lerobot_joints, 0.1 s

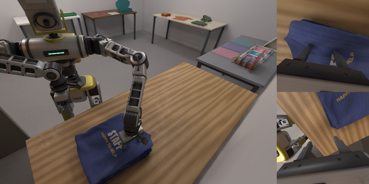R joints 116 7 -112 109 -69 66 0, 328 25 1041, 0 0 -100, 100 4 0, 73. L joints 89 40 -118 71 100 -62 -135, 524 296 883, 1 -1 -100, 29 -96 1, 72. Torso joints 481. Base. Camera 858 218 1540, -72 23 -65, 29 96 2
{"right_j1.pos": 116.4, "right_j2.pos": 7.5, "right_j3.pos": -111.7, "right_j4.pos": 109.3, "right_j5.pos": -69.2, "right_j6.pos": 65.8, "right_j7.pos": -0.2, "right_grip.pos": 66, "left_j1.pos": 89.0, "left_j2.pos": 40.5, "left_j3.pos": -118.3, "left_j4.pos": 70.9, "left_j5.pos": 99.7, "left_j6.pos": -62.1, "left_j7.pos": -135.0, "left_grip.pos": 65, "t1.pos": 481.2, "forward.pos": 0.0, "left.pos": 0.0, "turn_left.pos": 0.0}

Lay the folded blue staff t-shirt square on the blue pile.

{"right_j1.pos": 116.7, "right_j2.pos": 7.7, "right_j3.pos": -111.2, "right_j4.pos": 109.3, "right_j5.pos": -68.7, "right_j6.pos": 66.2, "right_j7.pos": -0.4, "right_grip.pos": 66, "left_j1.pos": 89.3, "left_j2.pos": 40.7, "left_j3.pos": -118.3, "left_j4.pos": 71.2, "left_j5.pos": 99.7, "left_j6.pos": -62.4, "left_j7.pos": -135.0, "left_grip.pos": 66, "t1.pos": 479.1, "forward.pos": 0.1, "left.pos": 0.0, "turn_left.pos": 0.0}
